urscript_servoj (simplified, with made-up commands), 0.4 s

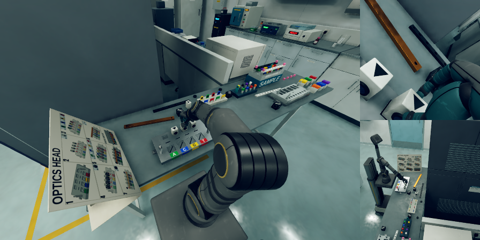R joints -3 -10 -28 131 27 26 -48, 414 -107 71, 1 0 -100, 100 2 1, 11, tips 12 23 104, 13 55 105, 6 38 53. Torso joints 489. Base. Camera 11 122 583, 62 -31 -72, -45 -89 0
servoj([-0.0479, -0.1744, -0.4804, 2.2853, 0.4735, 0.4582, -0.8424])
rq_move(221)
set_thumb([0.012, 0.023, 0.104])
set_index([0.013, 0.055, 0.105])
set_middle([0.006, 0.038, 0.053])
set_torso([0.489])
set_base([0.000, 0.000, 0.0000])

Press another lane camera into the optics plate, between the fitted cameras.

servoj([-0.0692, -0.1499, -0.5081, 2.3037, 0.5358, 0.4276, -0.9095])
rq_move(255)
set_thumb([0.015, 0.052, 0.091])
set_index([0.019, 0.026, 0.090])
set_middle([0.006, 0.037, 0.054])
